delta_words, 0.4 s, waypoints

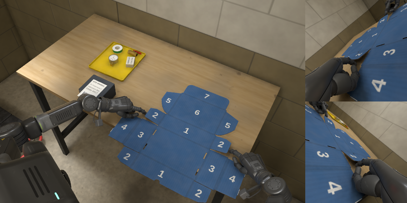R 339 1021 524, -10 92 37, -25 -38 89, 0, tips 33 78 95, 29 110 121, 5 40 64, -10 38 59, -22 38 54. L -90 1023 764, 37 92 10, -89 39 -25, 0, tips 32 -78 94, 28 -109 121, 6 -40 64, -9 -38 59, -22 -37 55. Base. Camera 1870, 0 77 64, 100 0 0

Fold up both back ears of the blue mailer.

R left 26 up 26 away 16 tipaway 5 tipleft 1t500500500i501502500m500500501r500499501l501500500 L right 26 up 26 near 13 tipaway 1 tipright 5t500500500i500500500m500499500r500500500l499500501 B500500500
